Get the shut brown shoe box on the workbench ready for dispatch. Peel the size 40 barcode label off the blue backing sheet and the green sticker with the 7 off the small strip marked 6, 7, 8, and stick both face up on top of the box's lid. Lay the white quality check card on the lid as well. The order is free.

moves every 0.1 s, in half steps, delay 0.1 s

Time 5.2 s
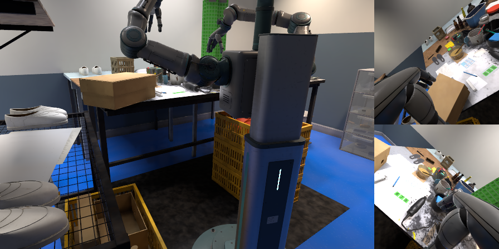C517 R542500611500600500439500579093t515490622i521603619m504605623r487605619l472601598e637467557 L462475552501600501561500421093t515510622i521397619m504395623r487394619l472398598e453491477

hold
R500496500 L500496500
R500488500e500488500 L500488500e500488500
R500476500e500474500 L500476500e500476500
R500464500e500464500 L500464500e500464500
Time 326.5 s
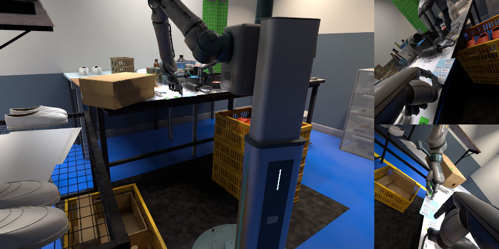C517 R528544605489599499404489475008t515528622i515567623m507536587r491531578l482532570e631501578 L489560582503599511482511402000t533422594i528399619m505471574r492474569l481472565e475445507

R522504483497520532500 L522452531482476502500i501491497
R519506484497520532500e568544470 L523458536479474502500i501491497
R516508484497518532500e560544467 L524464539479472502500i500492497
R514510483497518532500 L526468540480470501500
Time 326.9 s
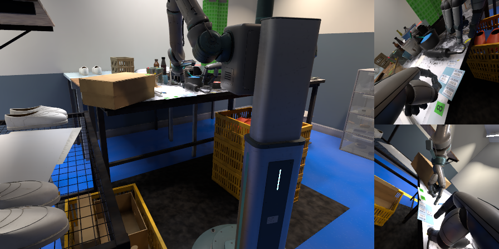C517 R532544602465594501407465489008t515528622i515567623m507536587r491531578l482532570e647508572 L494550588501600498500497400000t533422594i529393617m505471574r492474569l481472565e491435511

R516512482497520532500 L527474538481470499500i500498499
R513514482497520532500 L526480536482470497500
R510516483497518532500 L521486532485470497500
R509518484498518530500 L518492530486468495500
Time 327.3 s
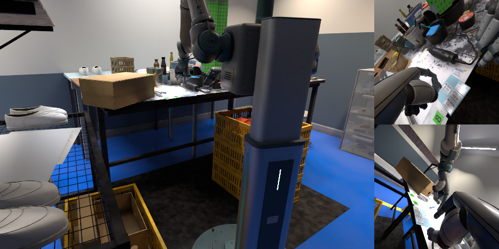C517 R534546597441581506419441505008t515528622i515567623m507536587r491531578l482532570e661518562 L501545596506598483526482405000t533422594i529390616m505471574r492474569l481472565e508434519

R506518485502524528500 L520494531487468494500
R503520485505528523500 L520496531486470492500
R500518483509528521500 L518496530486470492500
R499518484511530520500 L518498530487468494500
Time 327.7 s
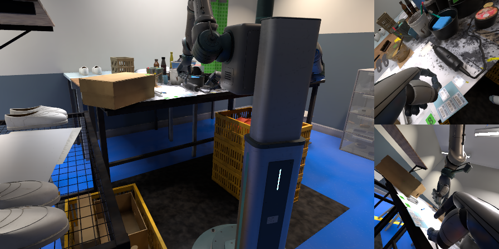C517 R535550595430568522434427516008t515528622i515567623m507536587r491531578l482532570e666521557 L506543603517595475546470417000t533422594i529390616m505471574r492474569l481472565e515437525

R500520486509530519500 L520500531486468495500
R501524488510532517500 L519500528486472495500
R498526486512532518500 L515498523491478496500
R494524488511530520500 L510498514493484495500
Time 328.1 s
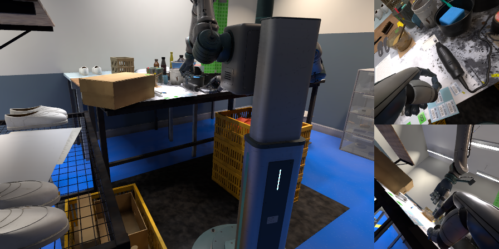C517 R535554593429558541447418524008t515528622i515567623m507536587r491531578l482532570e665523557 L510543608525592471560461430000t533422594i529390616m505471574r492474569l481472565e519442531

R494526488509530519500 L504500505497492498500
R494526488510532517500
R494526488512532518500
R494524488512530518500
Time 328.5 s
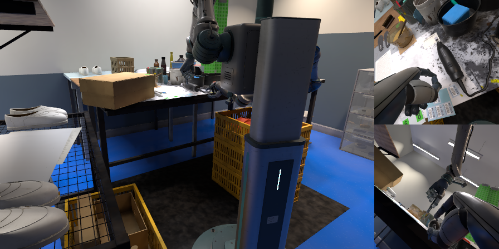C517 R534559591435542563467409527008t515528622i515567623m507536587r491531578l482532570e657538552 L511543609528591471563459434000t533422594i529390616m505471574r492474569l481472565e520443533

R494520491507524515500
R496512495505516511500
R498506499
hold
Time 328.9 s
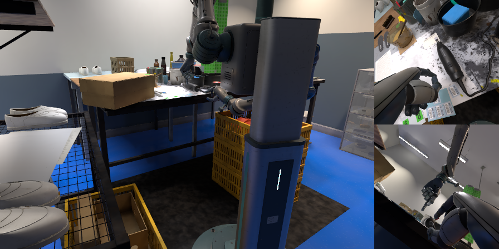C517 R533562590440534573478406527008t515528622i515567623m507536587r491531578l482532570e651545549 L511543609528591471563459434000t533422594i529390616m505471574r492474569l481472565e520443533

hold
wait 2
R501498498
hold
hold
